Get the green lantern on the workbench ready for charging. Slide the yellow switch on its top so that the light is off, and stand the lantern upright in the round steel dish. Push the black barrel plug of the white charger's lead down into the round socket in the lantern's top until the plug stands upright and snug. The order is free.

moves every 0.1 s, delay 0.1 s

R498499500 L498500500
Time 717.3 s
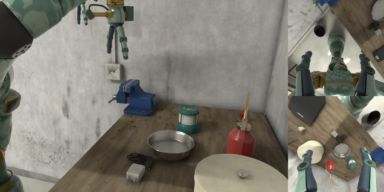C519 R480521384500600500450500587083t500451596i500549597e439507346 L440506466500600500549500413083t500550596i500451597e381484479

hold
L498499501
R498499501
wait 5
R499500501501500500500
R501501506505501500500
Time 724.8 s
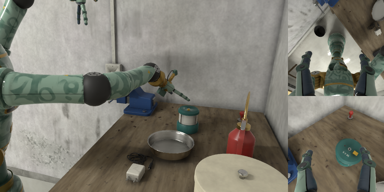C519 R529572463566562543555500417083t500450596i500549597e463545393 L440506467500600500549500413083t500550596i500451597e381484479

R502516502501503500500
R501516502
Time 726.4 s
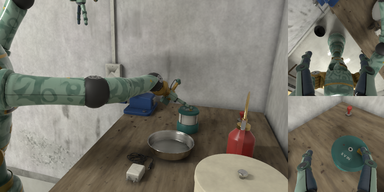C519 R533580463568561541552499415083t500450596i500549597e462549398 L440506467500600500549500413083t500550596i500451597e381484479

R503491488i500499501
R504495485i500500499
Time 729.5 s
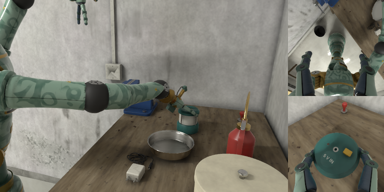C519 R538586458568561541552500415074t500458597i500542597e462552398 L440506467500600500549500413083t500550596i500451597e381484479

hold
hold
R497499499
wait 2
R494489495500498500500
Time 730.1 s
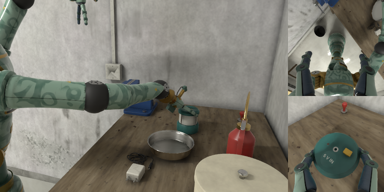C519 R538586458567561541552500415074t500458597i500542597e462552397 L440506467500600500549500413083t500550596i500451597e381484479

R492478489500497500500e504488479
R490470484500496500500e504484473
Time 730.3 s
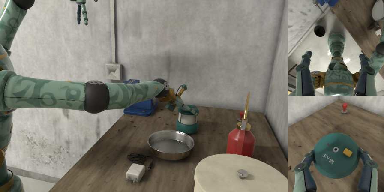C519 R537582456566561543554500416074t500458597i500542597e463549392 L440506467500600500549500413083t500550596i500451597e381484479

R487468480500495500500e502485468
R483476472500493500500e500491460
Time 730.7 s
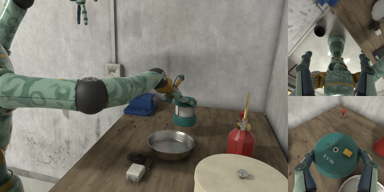C519 R530572444562561549562500421074t500458597i500542597e463545374 L440506467500600500549500413083t500550596i500451597e381484479

R477498458500492500500
R477500458500492500500
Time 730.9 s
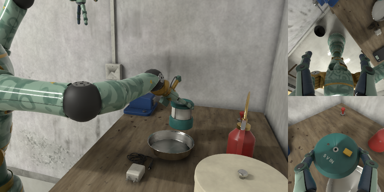C519 R526572434559561552567500425074t500458597i500542597e460545362 L440506466500600500549500413083t500550596i500451597e381484479

R478500460500493500500
R481500467500494500500
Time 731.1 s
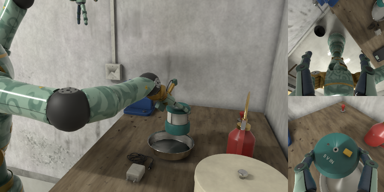C519 R521572425556561556570500429074t500458597i500542597e456545353 L440506466500600500549500413083t500550596i500451597e381484479

R485500475500495500500
R491499486
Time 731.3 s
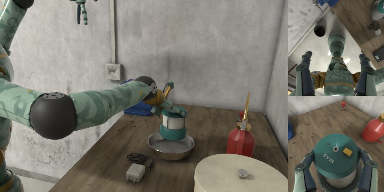C519 R518572419554561558573500432074t500458597i500542597e453545347 L440506466500600500549500413083t500550596i500451597e381484479

hold
hold
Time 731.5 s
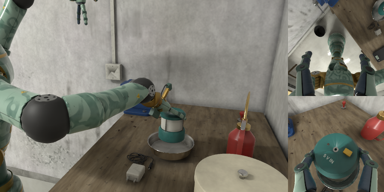C519 R518572418554561558574500432074t500458597i500542597e452545346 L440506466500600500549500413083t500550596i500451597e381484479

R499499501
R499500500
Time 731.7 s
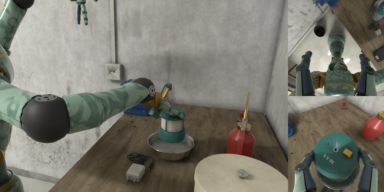C519 R518572418554561558574500432074t500458597i500542597e452545346 L440506467500600500549500413083t500550596i500451597e381484479

R498507500
R498514500
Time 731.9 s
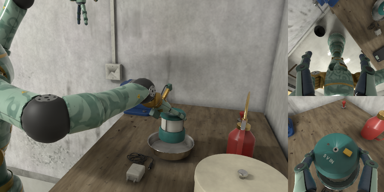C519 R518574418554561558574500432074t500458597i500542597e452546346 L440506466500600500549500413083t500550596i500451597e381484479

R498515501
R498514501
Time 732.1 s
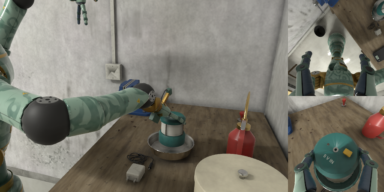C519 R518578418554561558574500432074t500458597i500542597e452547346 L440506466500600500549500413083t500550596i500451597e381484479

R498511501
R498508500
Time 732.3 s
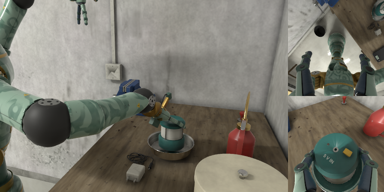C519 R518581418554561558574500432074t500458597i500542597e453548346 L440506466500600500549500413083t500550596i500451597e381484479

R499505500
R499503500t500511501i500479501
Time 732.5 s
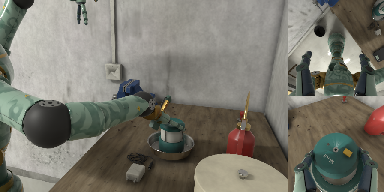C519 R518582418554561558574500432074t500458597i500542597e453548346 L440506466500600500549500413083t500550596i500451597e381484479

Rt500504501i500493502
Rt500499500i500501500
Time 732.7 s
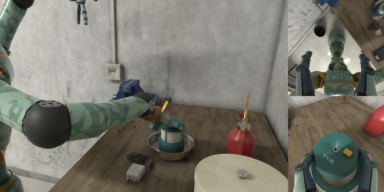C519 R518582418554561558574500432076t500457596i500543597e453548347 L440506466500600500549500413083t500550596i500451597e381484479

R498501501t500497500i500503500
Rt500495500i500505500
Rt500494500i500506500
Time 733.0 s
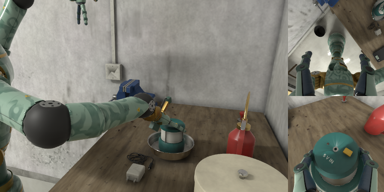C519 R518583418554561558574500432079t500455596i500545597e453548347 L440506466500600500549500413083t500550596i500451597e381484479

Rt500496500i500504500
Rt500499500i500501500
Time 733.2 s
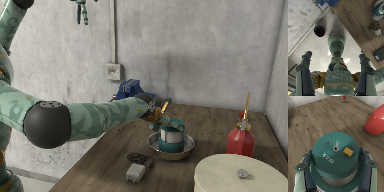C519 R518583418554561558574500432083t500450596i500549597e453548347 L440506466500600500549500413083t500550596i500451597e381484479

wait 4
R499498501
hold
R499499501
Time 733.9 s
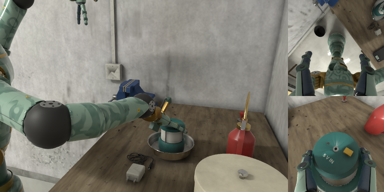C519 R518583418554561558574500432083t500450596i500549597e453548347 L440506466500600500549500413083t500550596i500451597e381484479

hold
hold
R496487498
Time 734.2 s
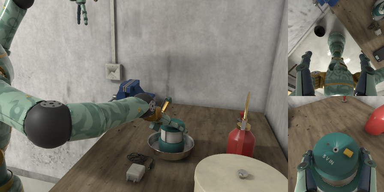C519 R518583418554561558574500432083t500450596i500549597e453548347 L440506466500600500549500413083t500550596i500451597e381484479

R493476495499499500500t500504500i500494500e497488494
R490476491496497502500t500512496i500488496e496487493
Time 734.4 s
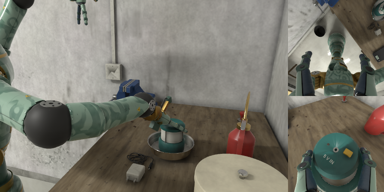C519 R518581418554561558573500432083t500450596i500549597e452548346 L440506467500600500549500413083t500550596i500451597e381484479

R488481488492496504500t500512495i500488495
R487490487488494506500t500511492i500488490
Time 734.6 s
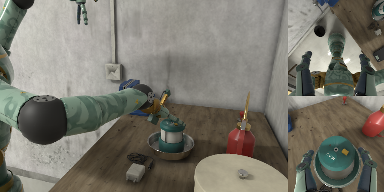C519 R516575415551565557575498434071t500458596i500540596e451544344 L440506466500600500549500413083t500550596i500451597e381484479

R487499486486492507500t500511490i500489490
R488502486485492508500t500512492i500490492
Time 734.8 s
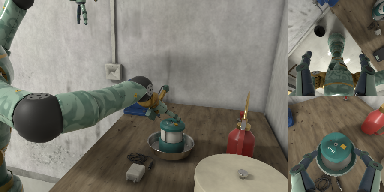C519 R513574412545573552579496438057t500465591i500533591e450543343 L440506466500600500549500413083t500550596i500451597e381484479

R488503486485492508500t500510495i500490496
R487503487485492507500t500509499i500490499
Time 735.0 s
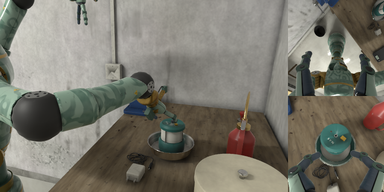C519 R511575409537581546583494444043t500473585i500527585e451542343 L440506466500600500549500413083t500550596i500451597e381484479

R487503487484492507500t500511500
R487502487484492508500t500512498i500497498
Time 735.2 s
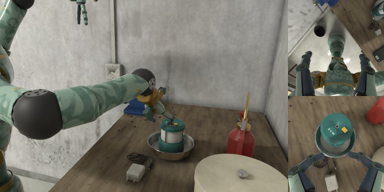C519 R508576405531587538586492450033t500478585i500521585e451541344 L440506466500600500549500413083t500550596i500451597e381484479

R488503486485492508500t500506500i500496500
R488503486485492507500t500499499i500497499
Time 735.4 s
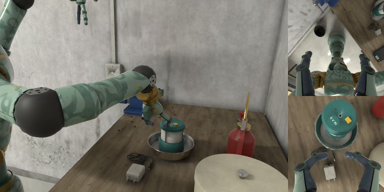C519 R506577402523593529590491457023t500485584i500519584e451541345 L440506466500600500549500413083t500550596i500451597e381484479

R488504487485492507500t500499499i500492497
R489511489486493507500t500504497i500488494
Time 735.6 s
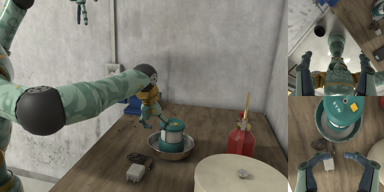C519 R503578399517597519593491463021t500485584i500517584e452540345 L440506466500600500549500413083t500550596i500451597e381484479

R491520491488494506500t500499500i500499500
R495530496492496503500t500502500i500497500
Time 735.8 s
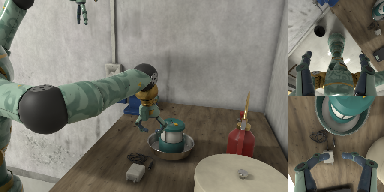C519 R501581396511599510595493469013t500487582i500510581e453541346 L440506466500600500549500413083t500550596i500451597e381484479

R498535501t500498502i500505504
R500533503499500500500
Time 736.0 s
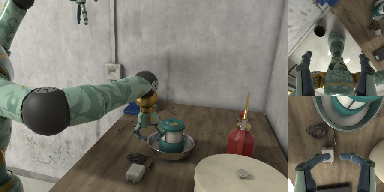C519 R501588396509599505596493472014t500486583i500511582e453544347 L440506466500600500549500413083t500550596i500451597e381484479

R501527502
R500515502500500500500
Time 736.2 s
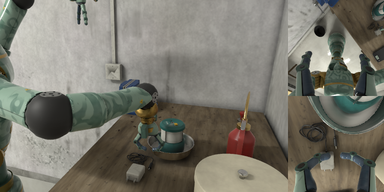C519 R501596396509599505596493472017t500485584i500513584e454546348 L440506466500600500549500413083t500550596i500451597e381484479

R499504501
hold
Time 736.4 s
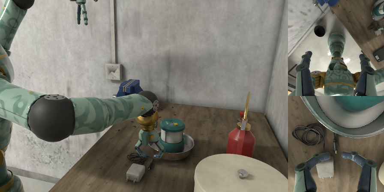C519 R501598396509599505596493472018t500485584i500514585e454546349 L440506466500600500549500413083t500550596i500451597e381484479

R498499500
R498500501
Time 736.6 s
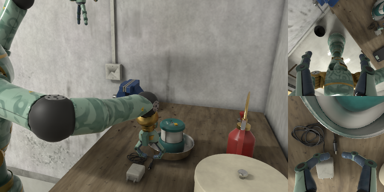C519 R501598396509599505596493472018t500485584i500514585e454546349 L440506466500600500549500413083t500550596i500451597e381484479

R500505502
R501510503
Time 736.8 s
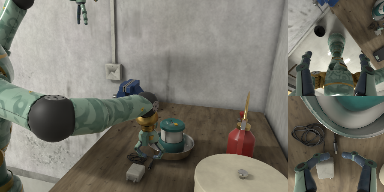C519 R501599397509599505596493472018t500485584i500514585e454546349 L440506466500600500549500413083t500550596i500451597e381484479

R500511503
R499510502e503501505
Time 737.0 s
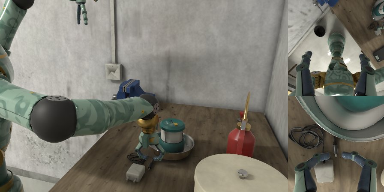C519 R502602397509599505596493472019t500485584i500514585e455547350 L440506467500600500549500413083t500550596i500451597e381484479

R499508501
R499507501
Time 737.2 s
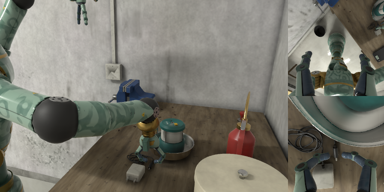C519 R502604397509599505596493472019t500485584i500514585e455547351 L440506466500600500549500413083t500550596i500451597e381484479

R499506500
R499504500
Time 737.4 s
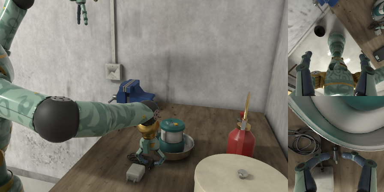C519 R502606398509599505596493472018t500485584i500514585e455548351 L440506466500600500549500413083t500550596i500451597e381484479

R499503500
R499502501
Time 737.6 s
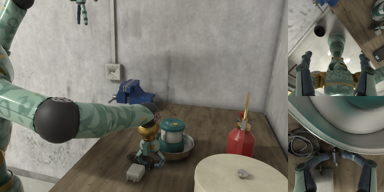C519 R502606397509599505596493472018t500485583i500514585e455548351 L440506466500600500549500413083t500550596i500451597e381484479

hold
R499501500t500500502
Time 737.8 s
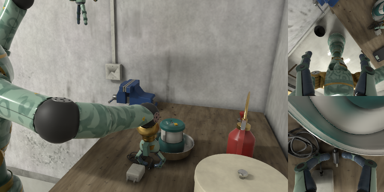C519 R502607398509599505596493472018t500486583i500514585e455548351 L440506466500600500549500413083t500550596i500451597e381484479

hold
Rt500500503
